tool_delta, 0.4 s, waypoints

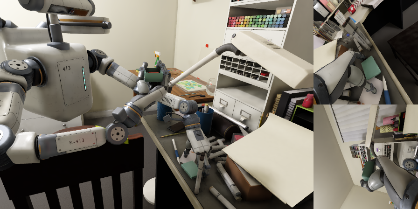R -8 105 536, -6 -76 64, 99 0 10, 24, tips 13 25 123, 23 65 125, 7 63 122, -10 43 56, -22 42 51. L 157 479 545, -2 100 -1, -39 0 92, 96, tips 15 12 123, 24 -106 124, 6 -106 125, -10 -40 66, -21 -39 60. Camera 1247, 1 39 92, 100 -3 0

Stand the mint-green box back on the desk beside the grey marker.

R500500500500500500485t501526492i499493499m498488495r499499500l501499500 L511512350522483510500t500500500i500500500m500500500r500500500l500500500
